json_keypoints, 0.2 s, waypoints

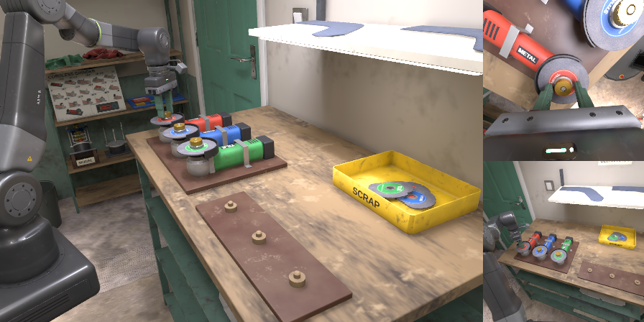R 592 156 120, -1 0 -100, -92 -40 1, 41. Base. Camera -54 -884 474, 62 67 -42, 71 -70 -7
{"arm": {"points": [593.1, 156.1, 240.0, 620.5, 168.0, 119.8, 564.4, 143.8, 120.2]}, "base": [0.0, 0.0, 0.000]}

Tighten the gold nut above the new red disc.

{"arm": {"points": [592.0, 156.5, 240.4, 600.9, 162.1, 120.5, 583.6, 150.1, 120.4]}, "base": [0.0, -0.1, 0.000]}
